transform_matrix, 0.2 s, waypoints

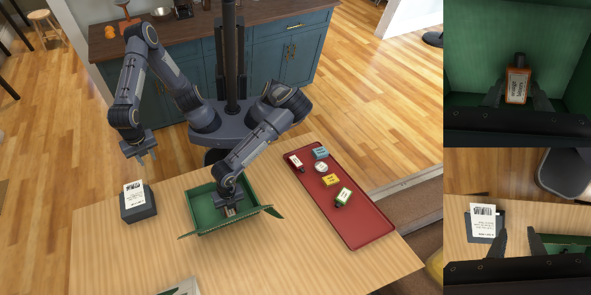R 414 -321 212, -2 0 -100, -49 87 1, 35. L 541 -28 29, 13 4 -99, -34 94 0, 48. Base. Camera 915 -4 901, -62 -5 -78, 0 100 -6
right matrix: -0.870 -0.493 -0.019 0.414 -0.493 0.870 0.004 -0.321 0.015 0.013 -1.000 0.212; gripper: 0.035
left matrix: -0.930 -0.342 0.134 0.541 -0.339 0.940 0.045 -0.028 -0.141 -0.004 -0.990 0.029; gripper: 0.048
base: 0.000 0.000 0.000

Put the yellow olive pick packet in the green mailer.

right matrix: -0.870 -0.493 -0.019 0.414 -0.493 0.870 0.003 -0.321 0.015 0.013 -1.000 0.212
left matrix: -0.930 -0.342 0.134 0.541 -0.339 0.940 0.045 -0.028 -0.141 -0.003 -0.990 0.035; gripper: 0.054
